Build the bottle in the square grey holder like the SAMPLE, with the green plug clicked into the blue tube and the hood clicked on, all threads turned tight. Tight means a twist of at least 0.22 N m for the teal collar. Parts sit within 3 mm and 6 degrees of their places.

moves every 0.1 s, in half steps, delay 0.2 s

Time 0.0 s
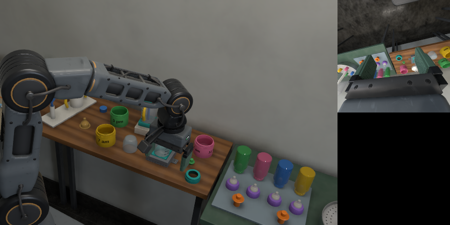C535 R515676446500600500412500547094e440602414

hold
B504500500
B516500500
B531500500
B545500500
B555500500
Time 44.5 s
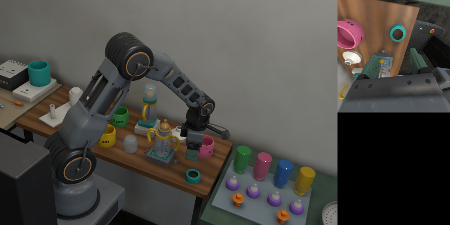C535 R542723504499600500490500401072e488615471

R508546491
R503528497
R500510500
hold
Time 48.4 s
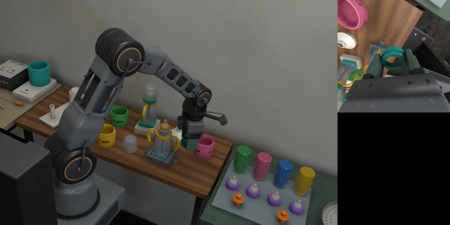C535 R535708508501600500519500402055e479610468

R438452557500476500500
R440468556501478502500
R450496546500480503500
R462522536498482501500
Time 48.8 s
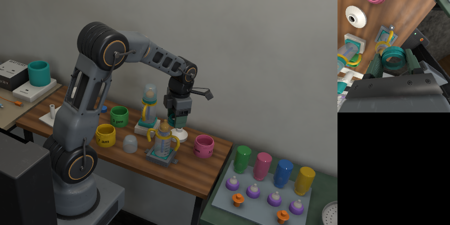C535 R523696520501600500536500407055e470606467

R478542523500484500500
R489546512503488500500
R495536504501492502500
R498522501500494500500
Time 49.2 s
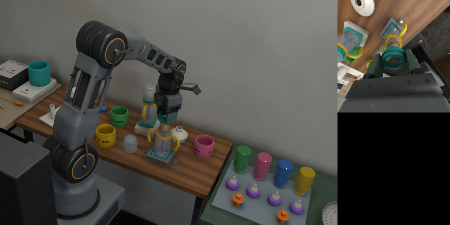C535 R515702526500600500548500412055e469607471

R500510500
hold
hold
hold
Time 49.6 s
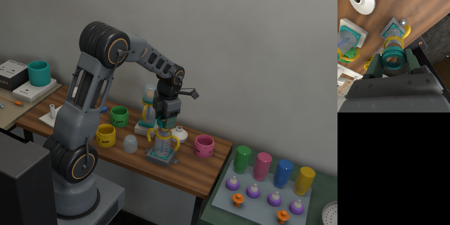C535 R515705527500600500550500414055e470608472

hold
R503512500
R503522500
R503528500
R500524500
R500520500
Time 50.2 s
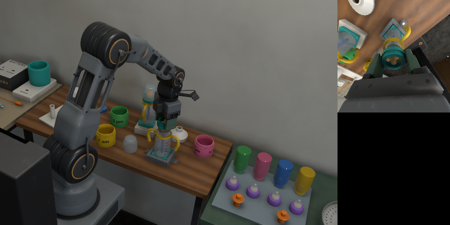C535 R516708527500600500550500414055e471609474

R500512500
R500506500
hold
hold
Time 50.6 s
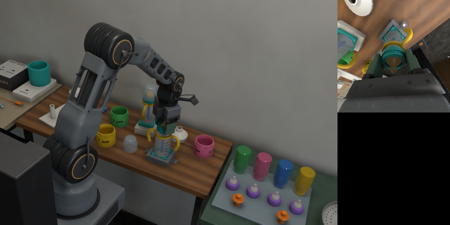C535 R516712527500600500550500414055e472610475

hold
R500508500
R500514500500506500500
R500512500500528500500
R500504500500556500500
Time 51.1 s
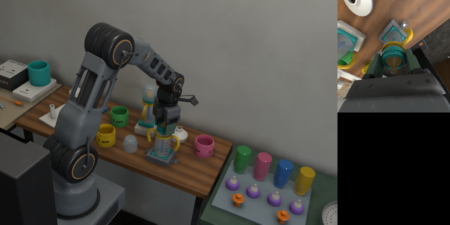C535 R516713527500600500550500414055e473610475

R500502500500582500500
R500504500500600500500
R500504500500608500500
R500502500498608501500
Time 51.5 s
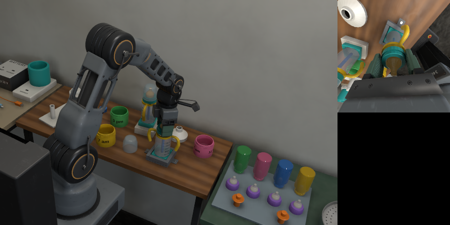C535 R516714527500600500508500400054e473610476

R500502500498608501500
R500502500500608500500
R502502499500608500500
R502502499498608501500
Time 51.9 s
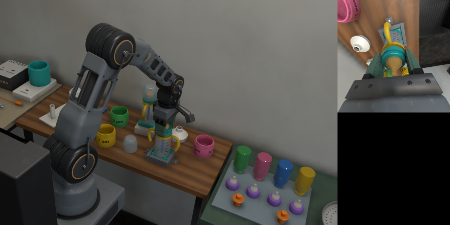C535 R516714527500600500436500424054e473610476

R500502500498608501500
R500504500498608501500
R500502500498608501500
R500502500498608501500
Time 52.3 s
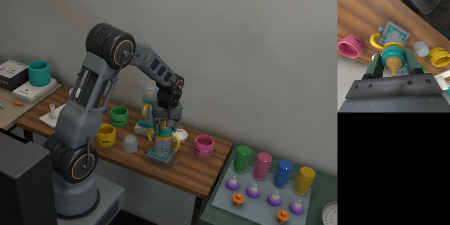C535 R516714527500600500402500482054e473610476

R499502498500608500500
R499502498500608500500
R500502500498608501500
R500502500498608501500
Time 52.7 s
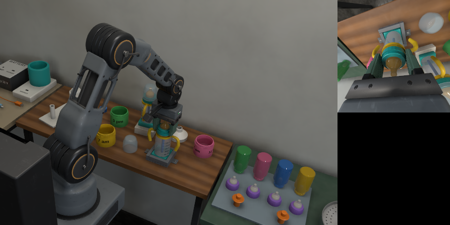C535 R516714527500600500423500564054e473610476

R500502500500606500500
R502502499500608500500
R502502499500608500500
R500502500500606500500
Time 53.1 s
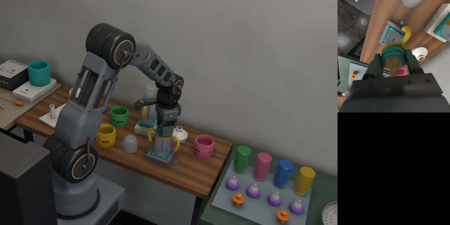C535 R516714527500600500481500598054e473610476

R500502500500592500500
R500500500500572500500
R502500499500542500500
R502500499500516500500
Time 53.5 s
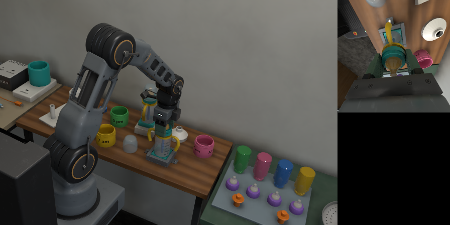C535 R516714527500600500557500582054e473610476

hold
hold
R500500500500500500510
R500500500500500500509
hold
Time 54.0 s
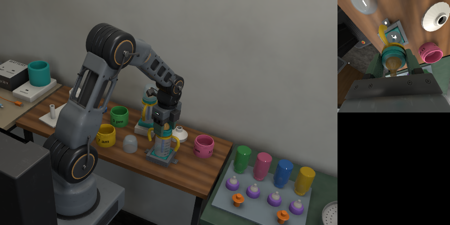C535 R516714526500600500567500574054e473610476

hold
hold
hold
R500500500500486500500
R500500500500458500500
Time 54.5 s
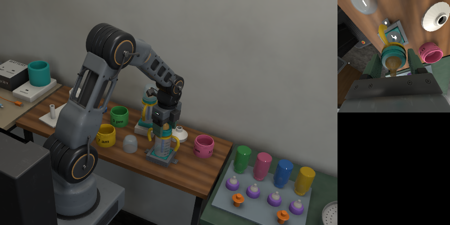C535 R516714526500600500567500574063e473610476

R500500500500430500500
R500500500500408500500
R500500500500394500500
R500500500500390500500
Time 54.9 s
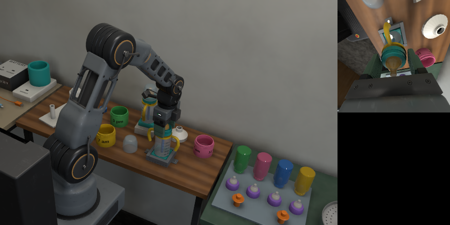C535 R516714526500600500544500590063e473610476

R500500500500390500500
R500500500500390500500
R500500500500390500500
R500500500501390502500
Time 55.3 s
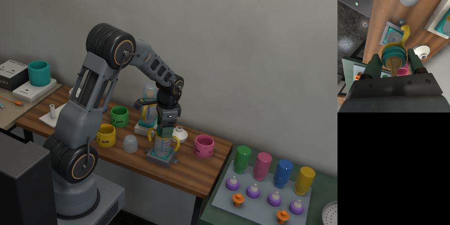C535 R516714526500600500469500595063e473610476

R500500500501390502500
R500500500502390499500
R500500500502390499500
R500498500500390500500
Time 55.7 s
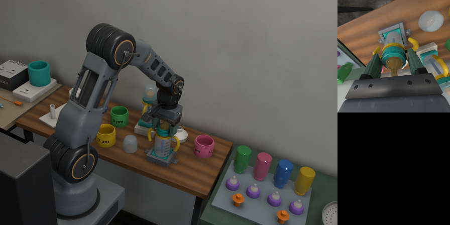C535 R516714526500600500406500535063e473610476

R501500502500390500500
R500500500500390500500
R500500500500390500500
R500500500500392500500
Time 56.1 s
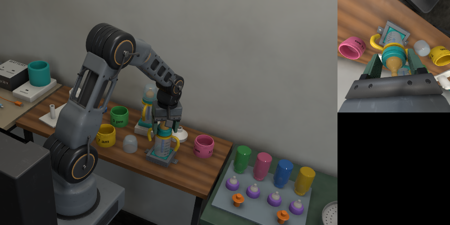C535 R516714527500600500406500466063e473610476

R500500500500390500500
R500500500500390500500
R500500500502390499500
R500500500503390500500
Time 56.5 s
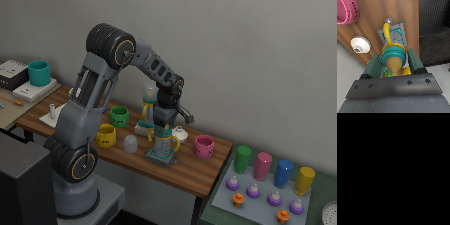C535 R516714527500600500467500405063e473610476

R500500500501400502500
R502500499500416500500
R502500499500442500500
R500500500500472500500
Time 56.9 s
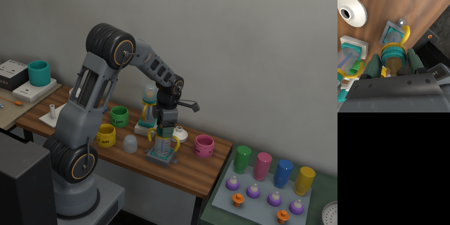C535 R516714527500600500534500406063e473610476

hold
hold
R500498500500500500482
hold
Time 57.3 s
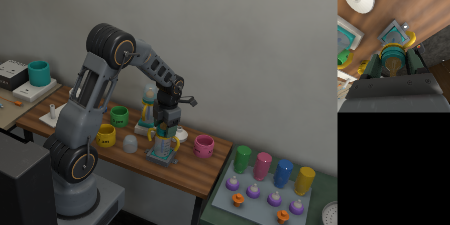C535 R516714527500600500557500418063e473610476

R500500500
hold
hold
hold
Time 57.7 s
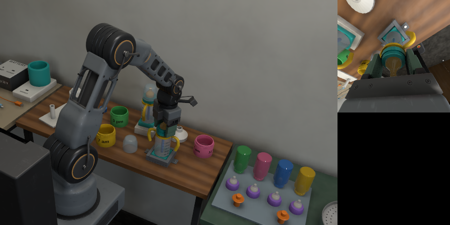C535 R516714527500600500558500418056e473610476

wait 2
R500500500500528500500
R500500500500558500500
R500500500500582500500
R500500500500596500500
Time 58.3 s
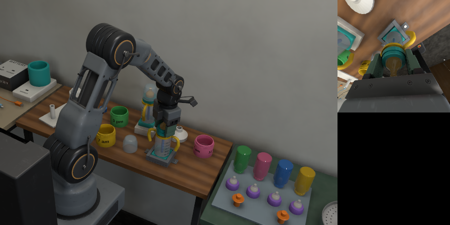C535 R516714527500600500546500411055e473610476

R500500500500604500500
R500500500498604501500
R500500500498604501500
R500500500500602500500
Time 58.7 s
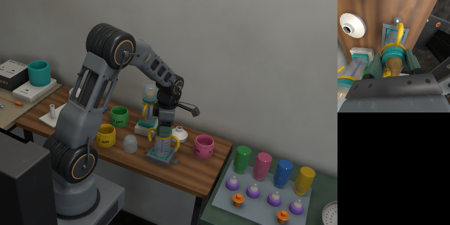C535 R516714527500600500479500402055e473610476

R499500498500602500500
R500500500498604501500
R500500500498604501500
R500500500498604501500
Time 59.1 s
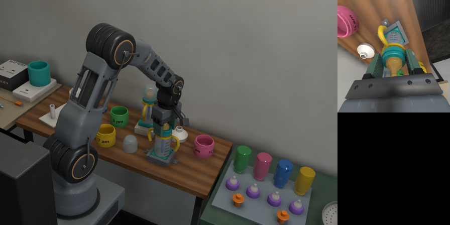C535 R516714527500600500418500442055e473610476

R500500500500604500500
R500500500500604500500
R500500500500604500500
R500500500500604500500
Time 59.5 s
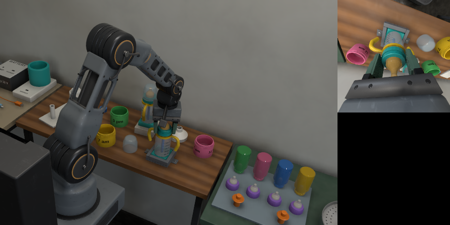C535 R516714527500600500400500505055e473610476

R500500500500604500500
R500500500500604500500
R500500500500604500500
R500500500500604500500
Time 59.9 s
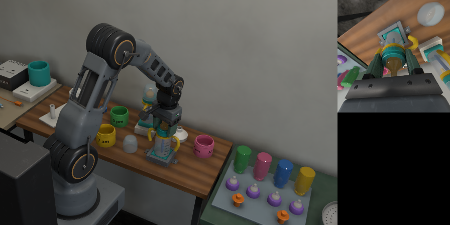C535 R516715527500600500437500578055e473610476

R502500499500604500500
R502500499500604500500
R500500500500604500500
R500500500500604500500
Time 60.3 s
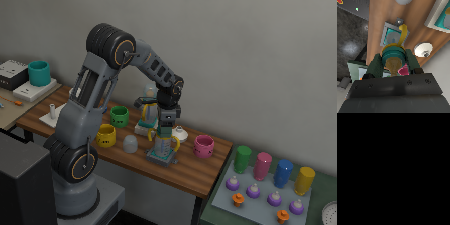C535 R516715527500600500498500600055e473610476

R500500500500604500500
R500500500500602500500
R500500500498594501500
R500500500498582501500
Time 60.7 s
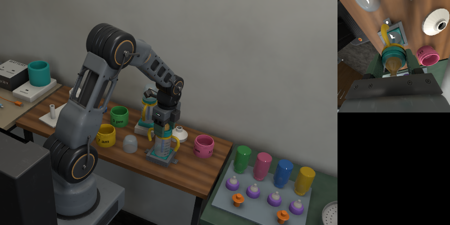C535 R516715527500600500573500568055e473610476

R500500500500566500500
R500500500499554498500
R502500499499542498500
R500500500500534500500
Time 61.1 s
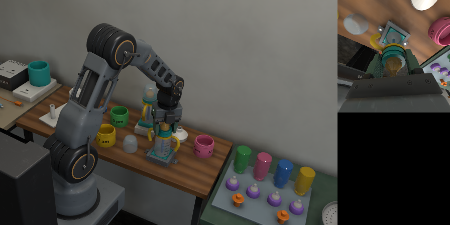C535 R516715527500600500597500524055e473611476

R500500500500524500500
R500500500500492500500
hold
hold
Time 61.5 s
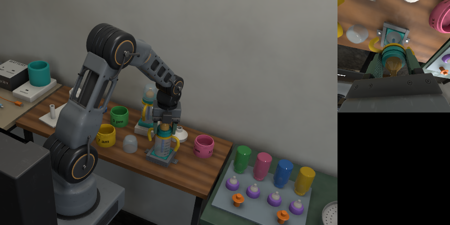C535 R516715527500600500600500504055e473611476

hold
hold
R500500500500506500500
R500500500500514500500
hold
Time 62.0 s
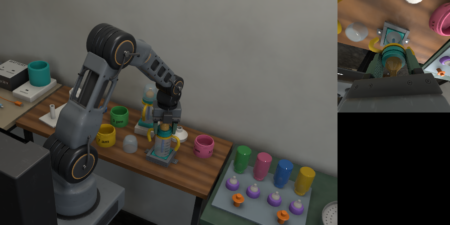C535 R516715527500600500600500509054e473611476

R500500500500504500500
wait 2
R500500500500508500500
R500500500500516500500
R500500500500522500500
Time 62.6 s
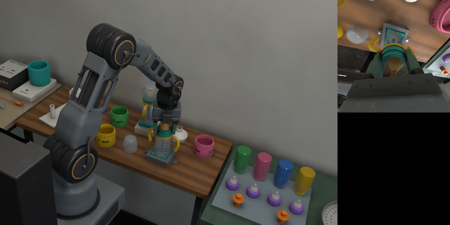C535 R516715527500600500600500504054e473611476

R500500500500496500500
hold
hold
hold
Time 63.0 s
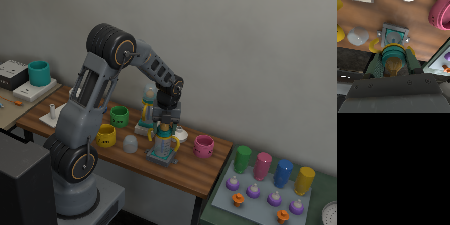C535 R516715527500600500600500503055e473611476

hold
R500500500500508500500
R500500500500514500500
R500500500500510500500
hold
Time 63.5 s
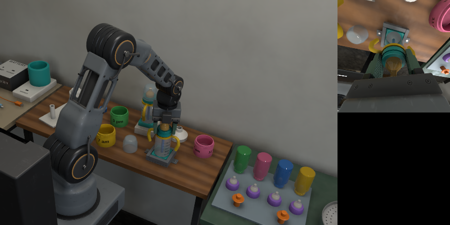C535 R516715527500600500600500501054e473611476

R500500500500500500500
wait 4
R500500500500500500516
hold
hold
hold
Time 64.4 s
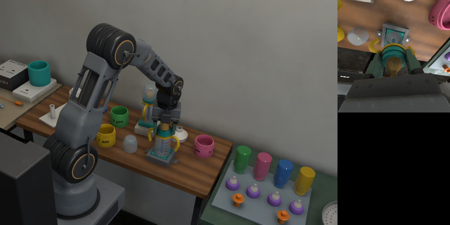C535 R516715527500600500600500499055e473611476

hold
hold
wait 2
R500488500
R500472500
